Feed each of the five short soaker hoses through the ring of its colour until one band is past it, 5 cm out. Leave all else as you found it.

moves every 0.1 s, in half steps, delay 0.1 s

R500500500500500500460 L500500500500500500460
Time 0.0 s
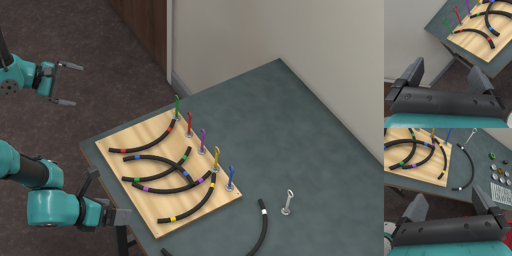C550 R462840468577555533562449441094 L425841574592539509481563424094

R515496498498506499460 L505494503495496501460
R540492491496516500460 L511482509489490503460
R556488484493522503460 L515476514484484504460
R561486483494528506462 L518476517480480507466
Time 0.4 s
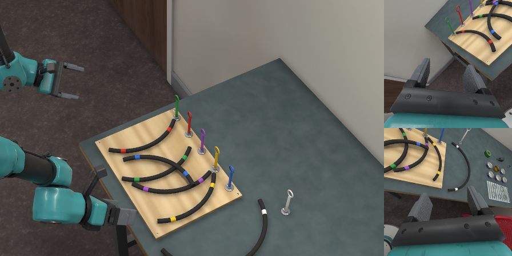C550 R470838466580556524556447436067 L427838576590541513486556419063

R560488485497530510500 L516478516477476507500
R558490485502530513500 L515478514477476507500
R555490486505528515500 L513478513478478506500
R551490489510524515500 L512480514478476506500
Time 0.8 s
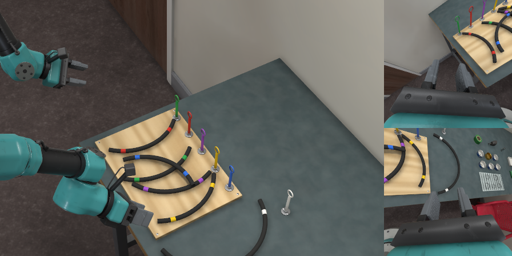C550 R483836463578563506545452425038 L430833579585549521498541409038

R548490489516522516500 L513482513477476507500
R546492490519520516500 L513482510477478507500
R547492491521516515500 L512482512477478507500
R548490494522514513500 L512482514477478507500
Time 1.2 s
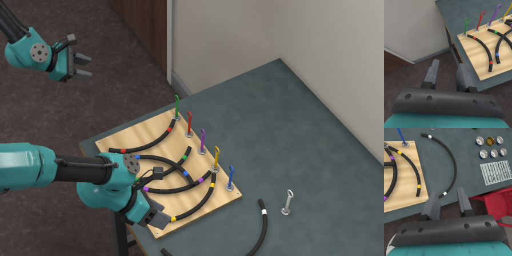C550 R493834461570571504537467413038 L433829581578557526514525404038

R551488493524514510500 L513480513477476507500
R553488492527512509500 L513480513475476506500
R557488490527510505500 L513478513475478506500
R561488492527510502500 L513478513480480507500
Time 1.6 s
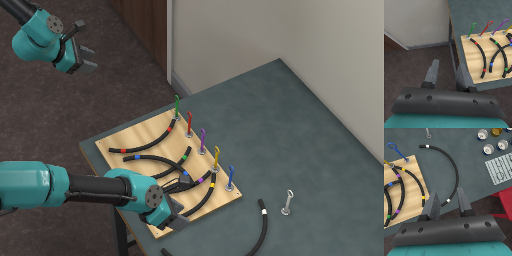C550 R505831460566574511530487406038 L436824584570566528530509405038

R561486492524508498500 L513480513483482506500
R557488490519508495500 L514482511486486503500
R539490493512504496500 L511486509490492501500
R516498496
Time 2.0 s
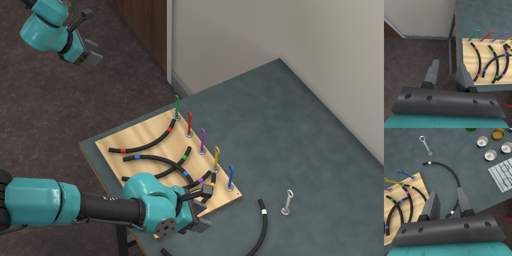C550 R517828458568571517525500403038 L439820586565571529540500408038

R503500499
hold
hold
R497504510500502500500
R490508524499504502500
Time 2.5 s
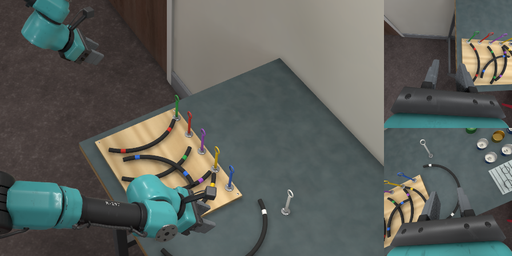C550 R517828458569571518525500403038 L439820586565571528540500408038

R484514542498508503500
R480518553500510504500
R475524565499514506500
R470528578498518508500
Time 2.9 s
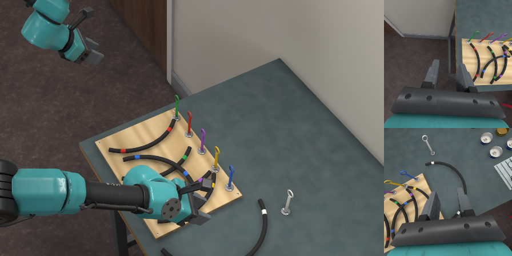C550 R514831467568572513519500402038 L439820586565571528540500408038

R468530586498522511500
R466532589499526513500
R466534589499528513500
R464534592499530513500
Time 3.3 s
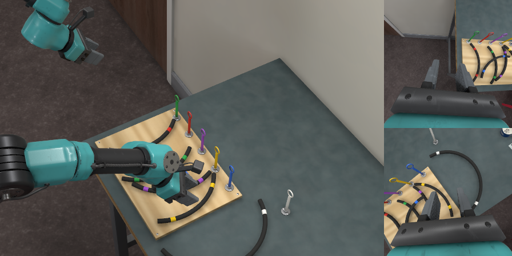C550 R507838486563578501501500400038 L439820586565571528540500408038

R462534591500530512500
R462532591500528512500
R466532589502526513500
R464534592503526511500
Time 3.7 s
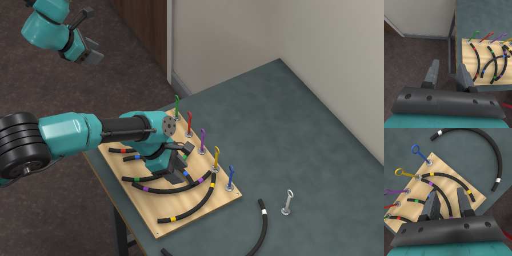C550 R499845506554583488479500402038 L439820586565571528540500408038

R464534592503524511500
R465532591504520509500
R469530579503514507500
R474522564501508503500
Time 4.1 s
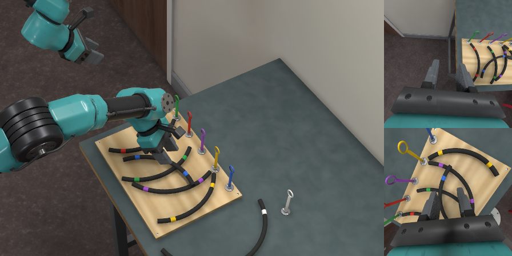C550 R491852526545587482463500407038 L439820586565571528540500408038

R485514540
R494506518
hold
hold
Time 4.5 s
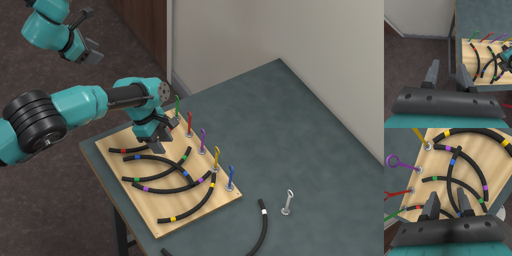C550 R488855533544588481461500408038 L439820586565571528540500408038

R502502501
R505520499
R512540496502500501500
R512548496
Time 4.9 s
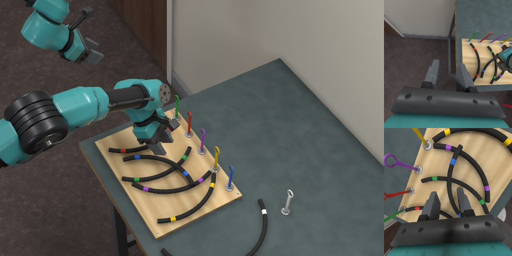C550 R490859533544588481461500408038 L439820586565571528540500408038

R508544498
R505536499
R501528498
R500522500
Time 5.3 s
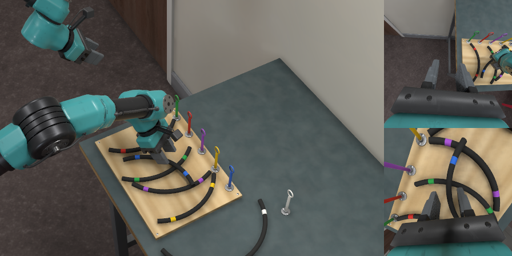C550 R491867532544588482461500408038 L439820586565571528540500408038

R500518500
R500510500
hold
hold
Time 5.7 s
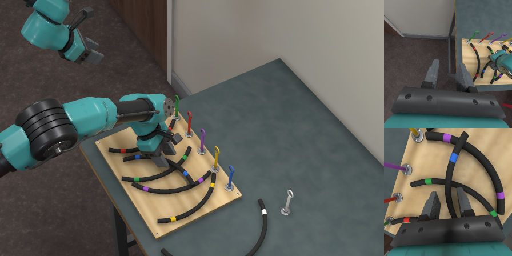C550 R491870532544588482461500408038 L439820586565571528540500408038

R500500500500500500462
hold
hold
hold
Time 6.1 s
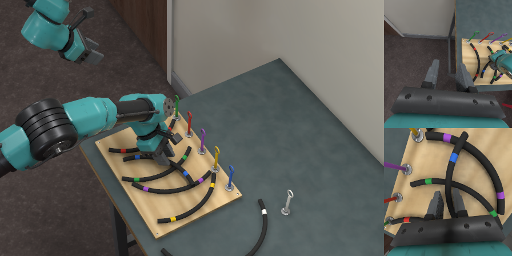C550 R491870532544588482461500408014 L439820586565571528540500408038

hold
hold
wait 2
R498496496
R496490491
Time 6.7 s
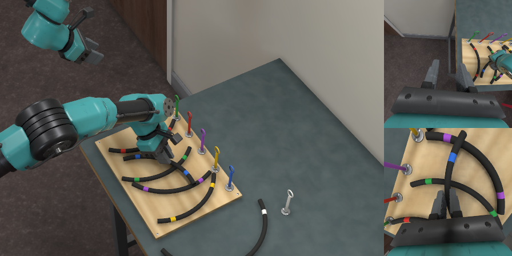C550 R491870532544588482461500408011 L439820586565571528540500408038

R494480483
R491474476
R490468473
R492472474499498502500
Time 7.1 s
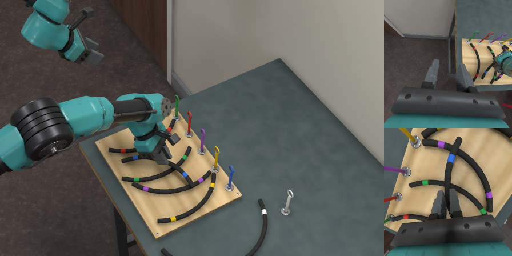C550 R489864527544588482461500408011 L439820586565571528540500408038

R495476476
R496482479500498500500
R499486486501496498500
R499490490498496499500
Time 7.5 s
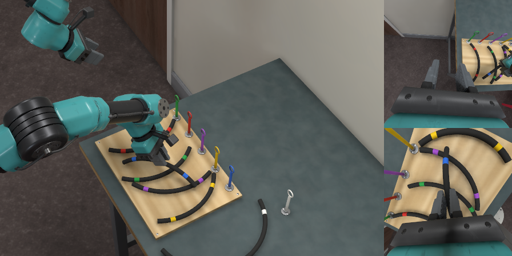C550 R488860523545588483463501407011 L439820586565571528540500408038

R501492491498496499500
R501494494499494497500
R501494494501494498500
R500494493500494500500
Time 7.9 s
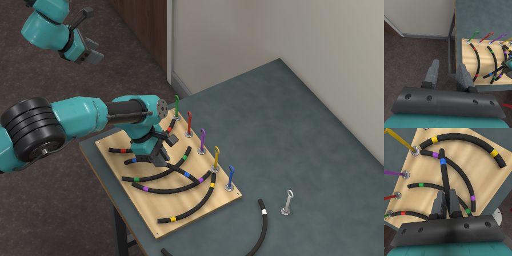C550 R488859521546587484467500406011 L439820586565571528540500408038

R502494492498494499500
R502494492499494497500
R502494492499494497500
R503492490499492497500
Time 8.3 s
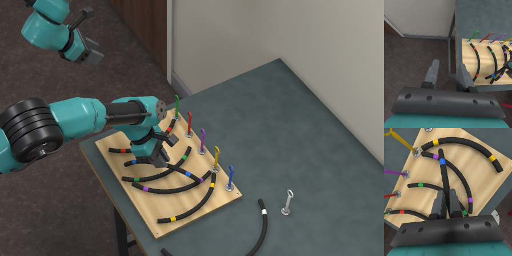C550 R489857520548586486471500404011 L439820586565571528540500408038

R504492489499490497500
R506490485499486497500
R507488484500482496500
R510488480499480495500
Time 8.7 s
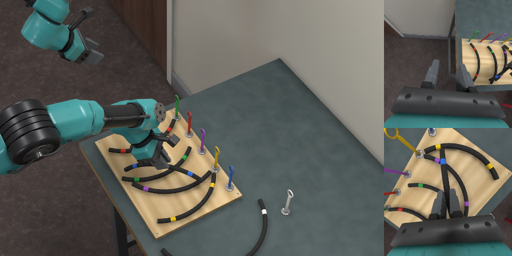C550 R490855517552585491482500402011 L439820586565571528540500408038

R513488478499476495500
R515486474500470493500
R516484473501468491500
R517484471502466489500
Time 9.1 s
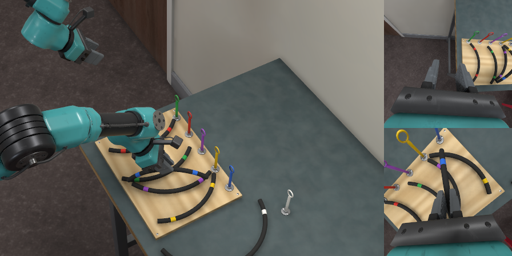C550 R493852511557582502503500400011 L439820586565571528540500408038

R517484471502466489500
R517482471501466491500
R518482469502468492500
R520484466502470492500
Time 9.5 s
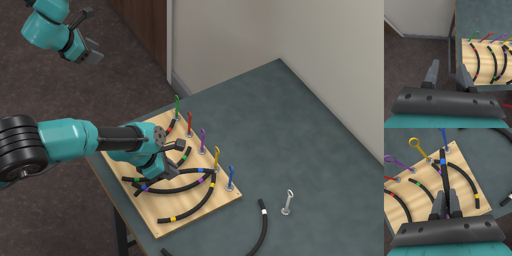C550 R497848505560578518528500404011 L439820586565571528540500408038

R525488470502474492500
R528492472503478495500
R528498480502484497500
R529502487502490497500
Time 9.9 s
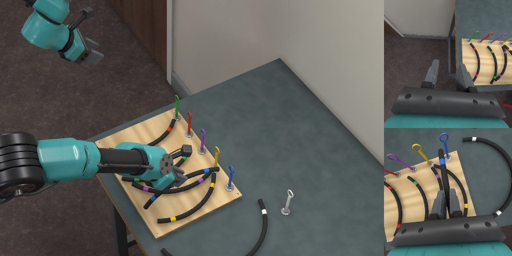C550 R502846499560575529543500410011 L439820586565571528540500408038

R523504493
R515506495
hold
R502500501
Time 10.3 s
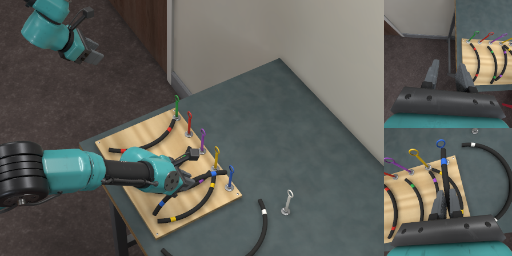C550 R506848498560574530545500411011 L439820586565571528540500408038

hold
hold
hold
hold
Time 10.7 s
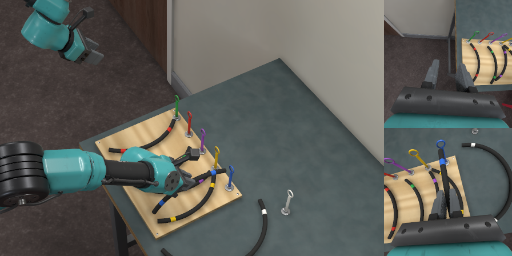C550 R506847498560574530545500411011 L439820586565571528540500408038

hold
hold
hold
hold
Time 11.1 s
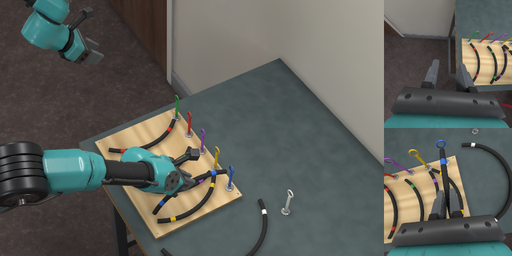C550 R506847498560574530545500411011 L439820586565571528540500408038

hold
R503500502
R508502507
R509502508
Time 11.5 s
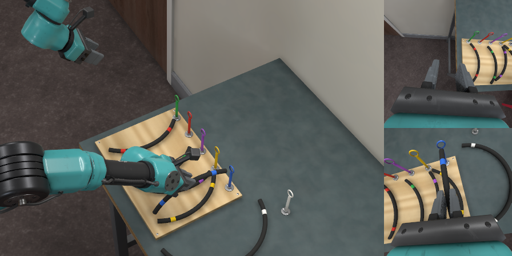C550 R507847498560574530545500411011 L439820586565571528540500408038

R509502505
R509502505
R510502506
R512502507
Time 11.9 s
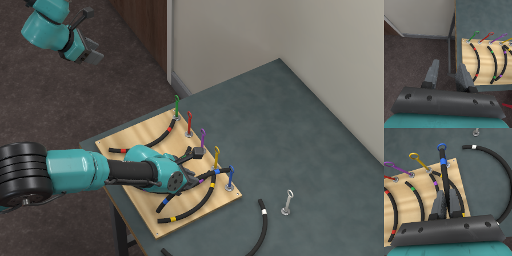C550 R509848500560574530545500411011 L439820586565571528540500408038

R512504507
R512504507
R512504507499500502500
R509502505
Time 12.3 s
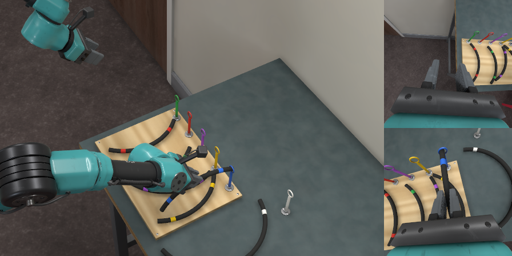C550 R512849501559575530545500411011 L439820586565571528540500408038

hold
R500500500
hold
R503500499
R511502504498500503500
R522504511497502510500
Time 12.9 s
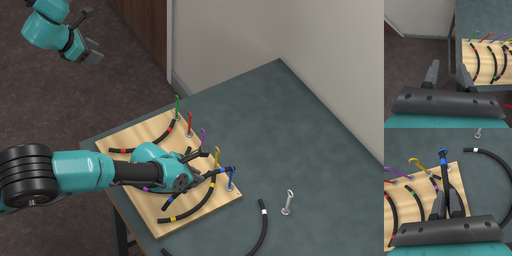C550 R513849502559575530545500411011 L439820586565571528540500408038

R529506517497508510500
R529508522495512509500
R527506525496516507500
R526504523497518505500
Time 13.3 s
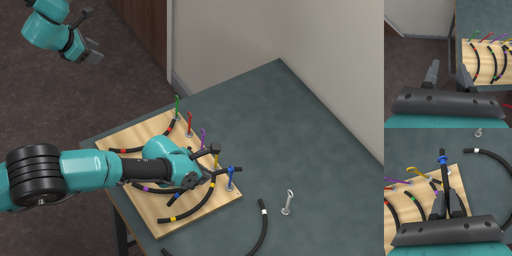C550 R518850506555580523539500408011 L439820586565571528540500408038

R524504519497518505500
R526506518499518506500
R530504516500518504500
R531504514498518503500
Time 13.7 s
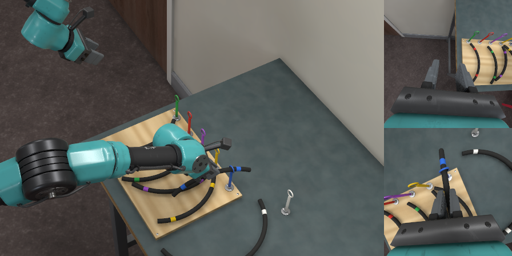C550 R524851510554583515526500403011 L439820586565571528540500408038

R532504512498514503500
R530502508499508502500
R517500503
hold
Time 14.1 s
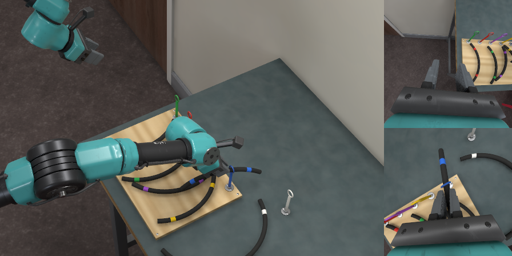C550 R531852512553584509518500402011 L439820586565571528540500408038

hold
hold
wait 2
R502500501500500500523 L516514484499500502500
L533530468497498505500
